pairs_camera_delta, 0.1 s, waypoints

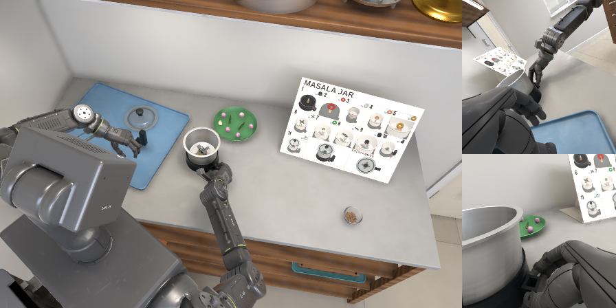R -60 57 1226, -46 -9 88, 80 -48 36, 16, tips 13 23 104, 21 52 105, 5 52 105, -8 36 47, -18 35 43. L -356 2 1164, 17 69 70, -99 9 15, 32, tips 13 -17 105, 20 -62 105, 5 -61 105, -8 -34 55, -18 -33 50. Base. Camera 1082, 5 -55 -83

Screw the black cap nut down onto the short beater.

R: position x=+0 y=+0 z=+0 rotation rx=+0.3 ry=+0.0 rz=-0.4 grip=-14 thumb thumb_x=+3 thumb_y=+19 thumb_z=-6 index index_x=-2 index_y=-9 index_z=-3 middle middle_x=+0 middle_y=-7 middle_z=-3 ring ring_x=+0 ring_y=+0 ring_z=+0 little little_x=+1 little_y=-1 little_z=+1 | L: position x=-81 y=+27 z=+9 rotation rx=+11.2 ry=-1.6 rz=+16.6 grip=-1 thumb thumb_x=+0 thumb_y=+1 thumb_z=+0 index index_x=+0 index_y=+0 index_z=+0 middle middle_x=+0 middle_y=+0 middle_z=+0 ring ring_x=+0 ring_y=+0 ring_z=-1 little little_x=+0 little_y=+0 little_z=-1 | base forward=+0 left=+0 turn_left=+0.0
